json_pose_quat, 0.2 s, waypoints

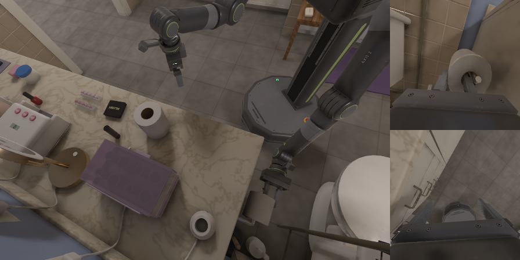R 631 -20 886, 2 -8 -100, -13 -99 7, 110. L 482 527 603, 71 70 1, 69 -70 18, 34. Camera 675 502 1432, -3 -43 -90, -93 35 -13
{"right": {"position": [0.631, -0.020, 0.886], "rotation": [0.037, 0.997, -0.063, 0.014], "gripper": 0.110}, "left": {"position": [0.482, 0.527, 0.603], "rotation": [0.208, -0.624, -0.327, -0.679], "gripper": 0.034}}

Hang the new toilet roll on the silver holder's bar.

{"right": {"position": [0.632, -0.019, 0.886]}, "left": {"position": [0.482, 0.527, 0.598], "rotation": [0.211, -0.626, -0.326, -0.676], "gripper": 0.050}}
